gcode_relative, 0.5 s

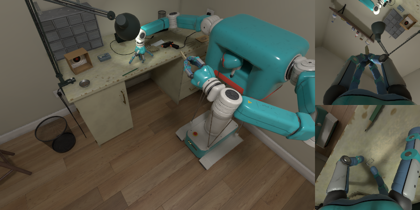R 361 -591 770, -1 -1 -100, -8 -100 1, 25, tips 0 -20 123, 96 0 108, 0 19 123, -96 0 108. L 488 10 1164, -14 -99 4, 14 -6 -99, 4, tips 0 9 123, 5 0 123, 0 -8 123, -5 0 123. Camera 881 372 1540, -37 -52 -77, -82 57 1

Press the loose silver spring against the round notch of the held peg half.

T1 G91 G1 X-0.6 Y-1.4 Z16.0 A0.0 B0.0 C-0.5 S26.0
T2 G91 G1 X0.0 Y0.0 Z0.0 A0.0 B0.0 C0.0 S0.0
T2 M100 (thumb) 0.0 0.0 1.0
T2 M100 (middle) 0.0 0.0 1.0
T2 M100 (ring) -0.1 1.0 0.4
